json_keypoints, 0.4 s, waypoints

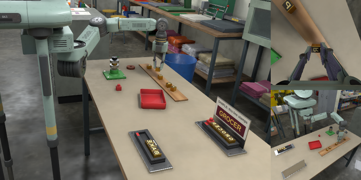R 752 156 85, 0 0 -100, 80 -60 0, 28. Base. Camera 88 -1181 612, 33 84 -42, 94 -34 5
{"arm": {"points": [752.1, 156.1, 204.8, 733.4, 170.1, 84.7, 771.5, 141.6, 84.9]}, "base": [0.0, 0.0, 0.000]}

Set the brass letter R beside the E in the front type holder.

{"arm": {"points": [686.1, 30.9, 209.5, 677.9, 47.7, 89.4, 694.7, 12.8, 89.6]}, "base": [-0.1, 0.0, 0.000]}
